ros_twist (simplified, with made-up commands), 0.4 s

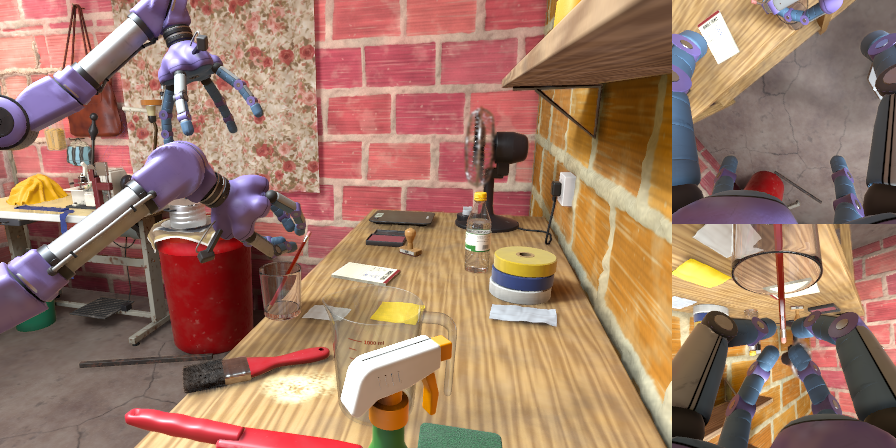R 800 -217 163, 81 6 -59, 39 69 61, 28, tips 0 -26 179, 25 0 179, -1 22 179, -23 1 179. L 747 -14 375, 17 -26 -95, -75 -66 4, 195, tips 0 110 179, 110 0 179, 0 -110 179, -110 0 179. Camera 318 -982 419, 60 76 -25, 78 -63 -2

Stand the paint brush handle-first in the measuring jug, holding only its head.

right_twist: {linear: {x: -0.013, y: 0.001, z: 0.018}, angular: {x: 0.00, y: 0.00, z: 0.00}}
right_gripper: {position: 0.043}
right_thumb: {thumb_x: 0.000, thumb_y: -0.028, thumb_z: 0.000}
right_index: {index_x: 0.030, index_y: 0.000, index_z: 0.002}
right_middle: {middle_x: 0.002, middle_y: 0.025, middle_z: 0.000}
right_ring: {ring_x: -0.024, ring_y: -0.001, ring_z: 0.000}
left_twist: {linear: {x: 0.000, y: 0.000, z: 0.000}, angular: {x: 0.00, y: 0.00, z: 0.00}}
left_gripper: {position: 0.195}
left_thumb: {thumb_x: 0.000, thumb_y: 0.000, thumb_z: 0.000}
left_index: {index_x: 0.000, index_y: 0.000, index_z: 0.000}
left_middle: {middle_x: 0.000, middle_y: 0.000, middle_z: 0.000}
left_ring: {ring_x: 0.000, ring_y: 0.000, ring_z: 0.000}
